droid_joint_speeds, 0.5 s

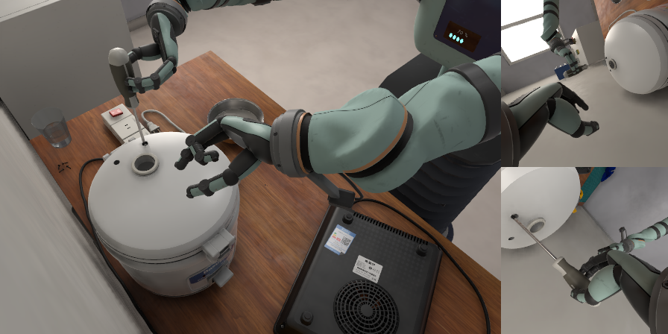R joints 51 58 -17 86 112 -39 -114, 682 -274 397, 100 7 -4, -7 99 -7, 23, tips 12 20 104, 20 56 105, 5 56 105. L joints 127 24 -137 47 37 37 18, 723 -47 427, 85 -25 -47, 28 96 0, 15, tips 13 -20 104, 13 -59 105, 5 -37 62. Torso joints 241. Camera 834 185 778, -39 -45 -80, -76 65 1

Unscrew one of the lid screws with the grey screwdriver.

[-0.01, -0.10, -0.07, 0.40, -2.04, -0.07, 1.97, 0.89, 0.002, 0.002, 0.000, 0.000, 0.000, 0.000, 0.000, 0.000, 0.000, 0.00, 0.00, 0.00, -0.01, 0.00, 0.00, 0.00, 0.81, 0.000, 0.000, 0.000, 0.000, 0.000, 0.000, 0.000, 0.000, 0.000, 0.000]
